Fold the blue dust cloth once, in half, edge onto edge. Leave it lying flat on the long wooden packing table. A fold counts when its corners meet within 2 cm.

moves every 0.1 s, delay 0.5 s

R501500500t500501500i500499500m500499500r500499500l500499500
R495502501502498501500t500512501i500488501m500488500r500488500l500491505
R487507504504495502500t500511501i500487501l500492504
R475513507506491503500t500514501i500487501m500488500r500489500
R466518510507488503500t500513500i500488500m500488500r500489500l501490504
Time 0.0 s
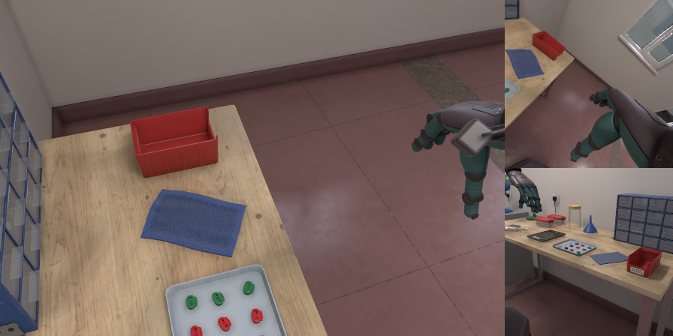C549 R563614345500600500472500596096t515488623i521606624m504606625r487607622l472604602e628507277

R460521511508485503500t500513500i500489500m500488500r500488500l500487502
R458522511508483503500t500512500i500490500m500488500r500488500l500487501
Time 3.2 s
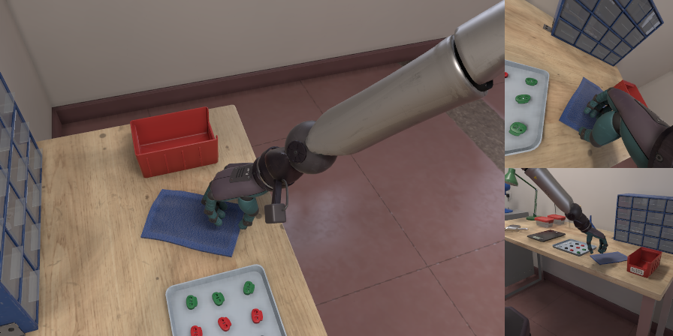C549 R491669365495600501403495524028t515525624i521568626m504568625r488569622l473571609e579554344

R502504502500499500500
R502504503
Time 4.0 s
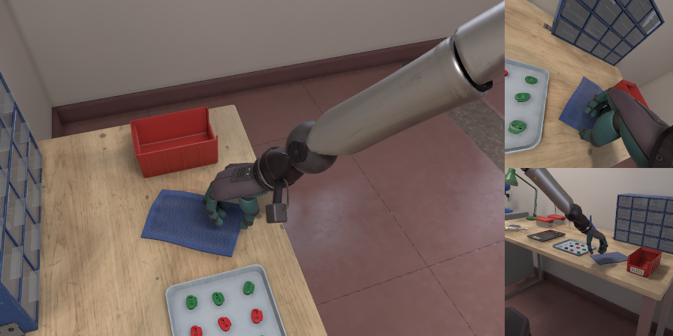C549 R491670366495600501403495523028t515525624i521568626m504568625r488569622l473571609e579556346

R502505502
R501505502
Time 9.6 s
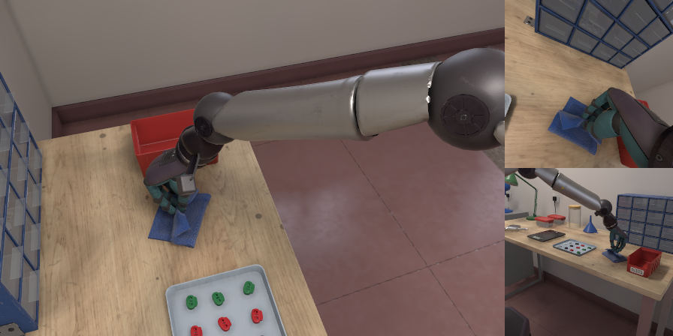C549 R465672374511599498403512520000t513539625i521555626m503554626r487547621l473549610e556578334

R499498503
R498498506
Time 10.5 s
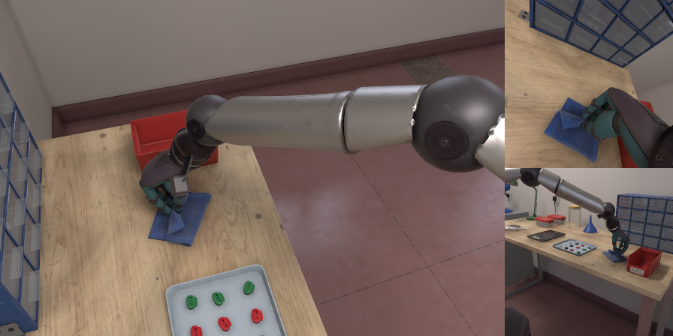C549 R463674376512599498403512520002t513540624i521557625m504556625r487552622l472554610e555583334

Ri500499500
hold
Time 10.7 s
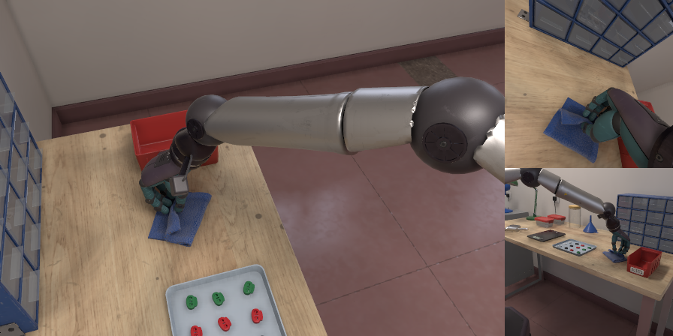C549 R463673376512599498403512520022t515529624i521566626m504566625r487563622l472567610e555583334

R500499499t500498500i500501500m500502500r500503500l500502500
R495498500
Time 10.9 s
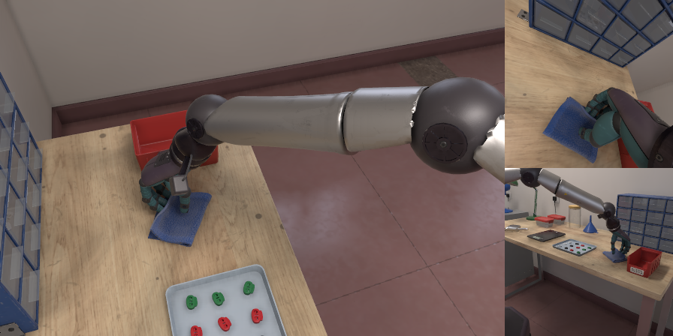C549 R463673376512599498403512520031t515524625i521570625m504570625r488566622l472569609e555583334

R490495502500500501500t500496500i500504500m500504500r500505500l500504500
R486487503500500502500
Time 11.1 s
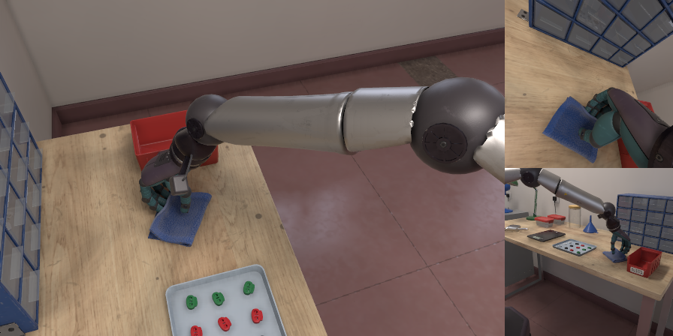C549 R463673376512599498403512520031t515524624i521570626m504569625r488569622l473572609e555583334

R485477503501500504500t500495500i500505500m500505500r500505500l500505500
R492467500501500505500
R502462499501500505500t500495500i500505500m500505500r500504500l500505500
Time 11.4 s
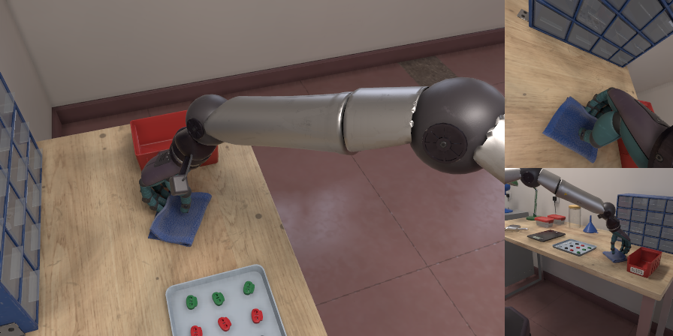C549 R462673376512599498403512520033t515523624i521570626m504571625r488571622l473573609e555584334

R512460497501500505500r500503500
R518461496501500505500t500495500i500505500m500504500r500504500l500505500
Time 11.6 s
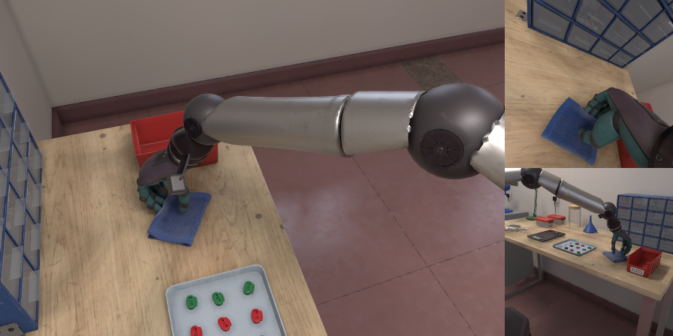C549 R461673377511599498403512520036t515521624i521572626m504572625r488573622l473575609e554587333

R520462495501500504500m500503500r500504500
R520464495501500504500t500495500i500505500m500505500r500505500l500505500
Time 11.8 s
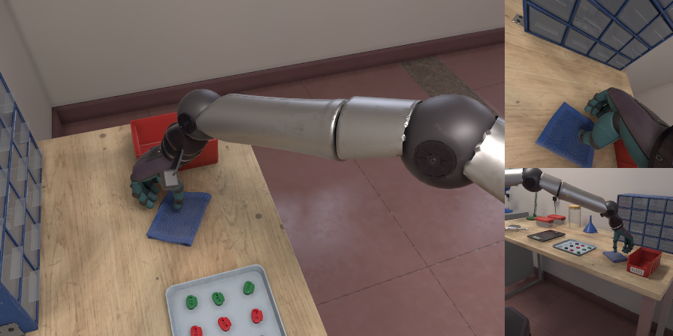C549 R458669377509600498403509520041t515519624i521575626m504575625r488576622l473578609e553586333

R519469495l500502500
R516475495500500502500l500502500
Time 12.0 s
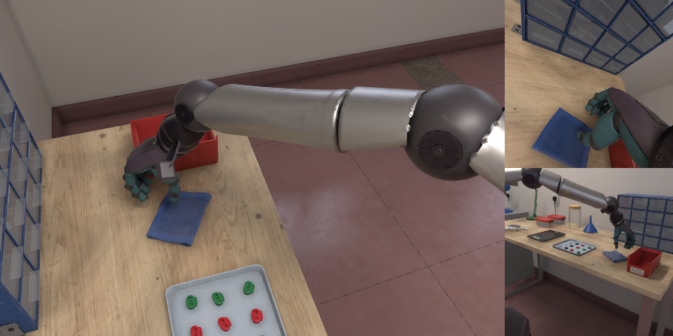C549 R458661377506600499402506521048t515516624i521578626m504578625r488579622l472581609e556578334

R511484497r500501500
R506492498
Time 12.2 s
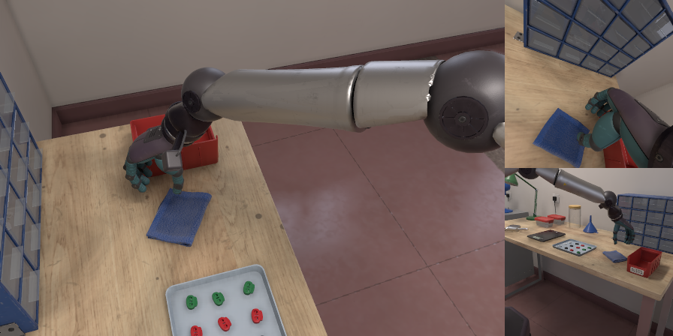C549 R461657377503600499402503521051t515514624i521580626m504580625r488580622l472583609e559568335

hold
hold
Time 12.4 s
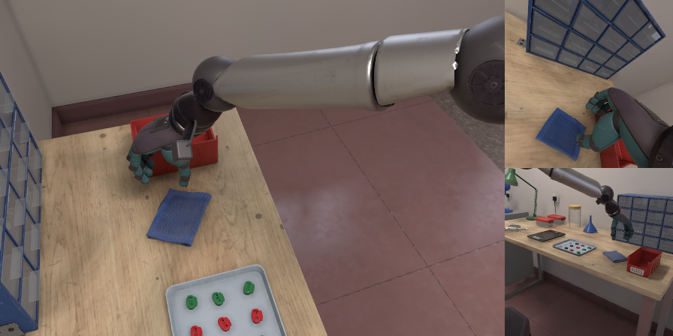C549 R464651376501600500402501521056t514511624i521583626m504582625r488583622l472586609e563561335

hold
hold
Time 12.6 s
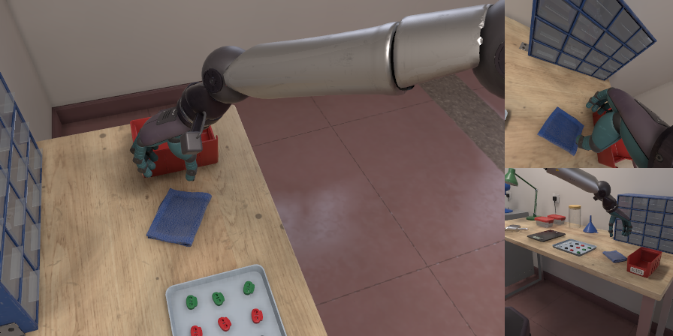C549 R466647376500600500402500521059t514510624i521584626m504584625r488584622l472586609e565557335

hold
hold
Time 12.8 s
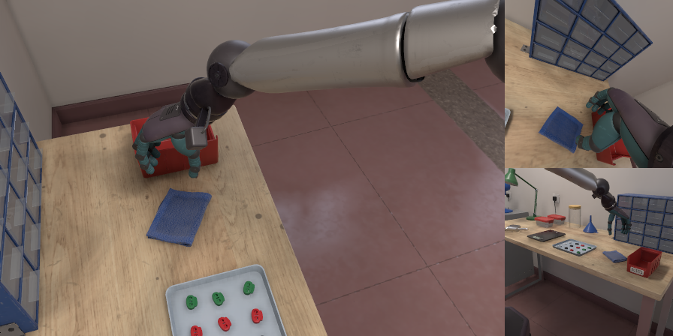C549 R467646375500600500402500521059t515510624i521584626m504584625r488584622l472587609e566557335

hold
hold
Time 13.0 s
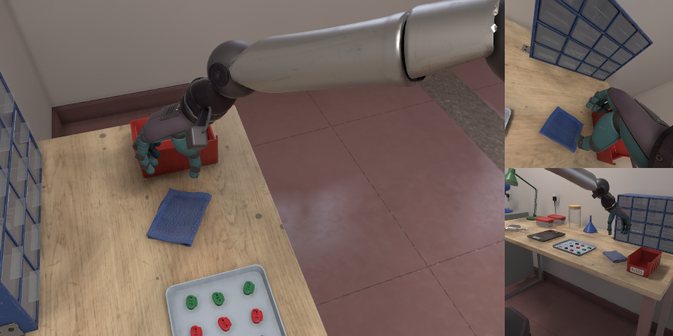C549 R467646375500600500402500521059t515510624i521584626m504584625r488585622l472587609e566557335

hold
hold
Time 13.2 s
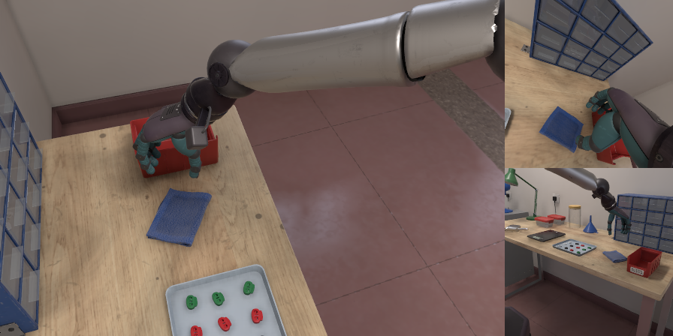C549 R467646375500600500402500521059t515510624i521584626m504584625r488585622l472587609e566557335

hold
hold
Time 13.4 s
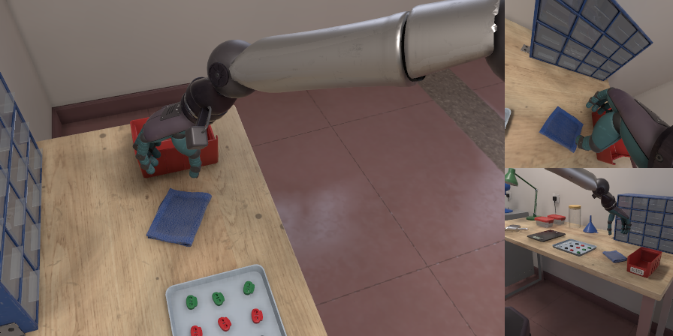C549 R467646375500600500402500521059t515510624i521584626m504584625r488585622l472587609e566557335

hold
hold
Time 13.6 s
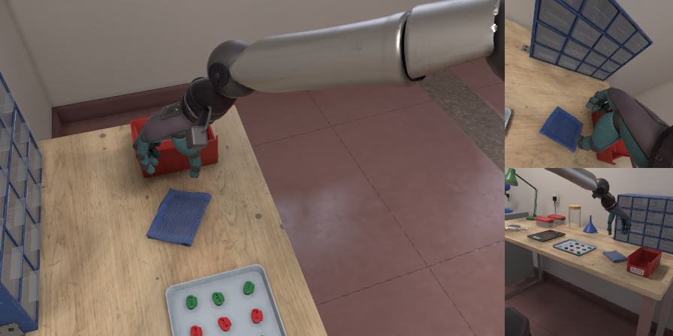C549 R467646375500600500402500521059t515510624i521584626m504584625r488585622l472587609e566557335

done
